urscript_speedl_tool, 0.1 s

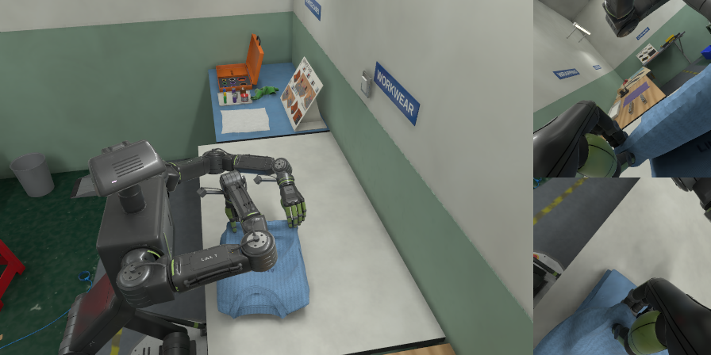R -138 1010 1011, 8 90 -42, -8 43 90, 6, tips 16 42 122, 20 64 125, 4 62 125, -13 58 121, -28 60 109. L 65 1011 1033, 14 84 -52, -14 54 83, 3, tips 16 -33 124, 21 -50 126, 4 -51 127, -12 -48 122, -28 -49 109. Base. Camera 1173, -1 61 79, 100 2 0

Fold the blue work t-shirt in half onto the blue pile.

speedl(in_tool([0.009, 0.101, 0.040, 0.15, 0.01, -0.02]), a=5) # right
rq_move(255) # right
set_thumb([0.002, 0.011, -0.005]) # right
set_index([0.000, 0.000, 0.000]) # right
set_middle([-0.006, -0.009, -0.001]) # right
set_ring([0.000, 0.000, 0.000]) # right
set_little([0.000, 0.000, 0.000]) # right
speedl(in_tool([0.004, 0.101, 0.028, 0.08, 0.04, -0.03]), a=5) # left
rq_move(255) # left
set_thumb([0.000, 0.000, 0.000]) # left
set_index([0.000, 0.000, 0.000]) # left
set_middle([0.000, 0.000, 0.000]) # left
set_ring([0.000, 0.000, 0.000]) # left
set_little([0.000, 0.000, 0.000]) # left
set_base([0.000, 0.000, 0.00])
